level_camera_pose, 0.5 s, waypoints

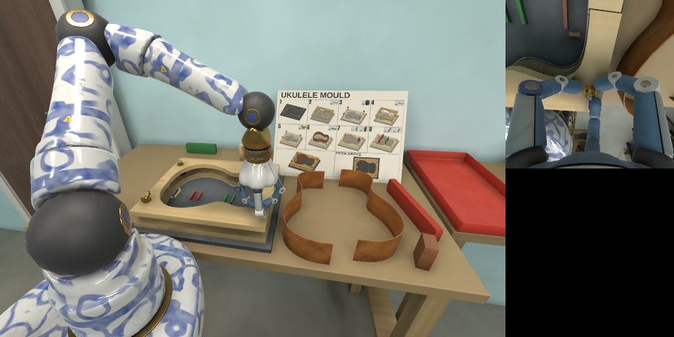R 1 393 456, 0 100 0, 80 0 -60, 23, tips 0 -22 132, 21 4 131, -7 14 127. Base. Camera 463, -2 51 86, 100 4 0
R500598364500600500580500440023t500500500i500500500m500500500 B500500500

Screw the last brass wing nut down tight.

R500589364500600500580500440048t500492501i505511501m477501507
